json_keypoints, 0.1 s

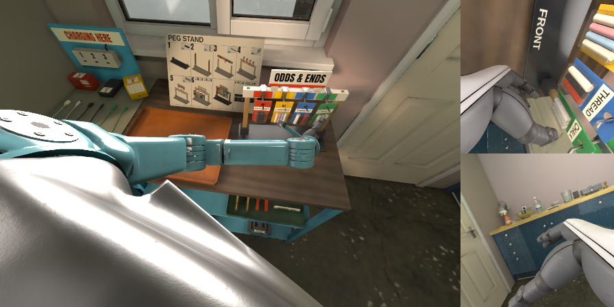R 232 -493 100, 93 16 -34, 25 -93 25, 96, tips 15 -12 123, 21 106 124, 4 106 125. L 616 64 145, 100 -7 7, -6 2 100, 40, tips 15 -9 124, 15 -85 126, 6 -43 74. Base. Head 38 55. Camera 108 44 602, 45 35 -82, 62 -79 0
{"right": {"points": [121.1, -512.2, 140.8, 217.9, -439.1, 85.5, 247.0, -547.4, 115.0], "thumb": [15.0, -12.0, 123.1], "index": [21.2, 105.6, 124.3], "middle": [4.0, 106.3, 125.3]}, "left": {"points": [496.5, 72.8, 137.4, 614.0, 64.9, 175.3, 617.9, 63.6, 115.1], "thumb": [14.5, -8.7, 124.2], "index": [14.7, -84.7, 125.5], "middle": [6.3, -43.4, 74.2]}, "base": [0.0, 0.0, 0.000], "head": [0.664, 0.968]}

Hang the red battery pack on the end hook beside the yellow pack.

{"right": {"points": [120.9, -512.0, 140.9, 217.7, -438.9, 85.7, 246.8, -547.3, 115.2]}, "left": {"points": [510.8, 78.6, 140.3, 628.4, 64.0, 176.1, 631.6, 67.2, 115.7], "thumb": [14.6, -8.3, 124.2], "index": [14.7, -84.4, 125.5], "middle": [6.3, -43.4, 74.3]}, "base": [0.0, 0.2, 0.000], "head": [0.662, 0.967]}
